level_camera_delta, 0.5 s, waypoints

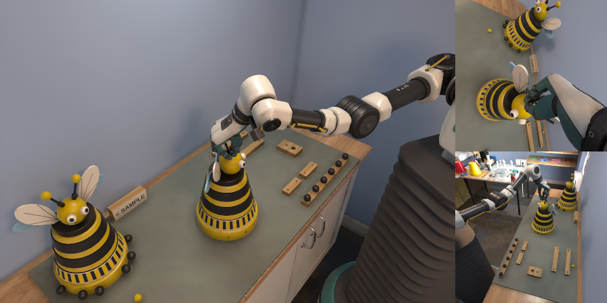R 3 612 740, 18 95 25, -98 20 -4, 1, tips 16 38 124, 24 51 125, 6 58 125, -11 43 56, -22 42 51. Base. Camera 928, -1 63 77, 100 1 0

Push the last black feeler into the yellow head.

R500502501500500500499t500513496i499497499m500489496r500500500l500500500 B500500500
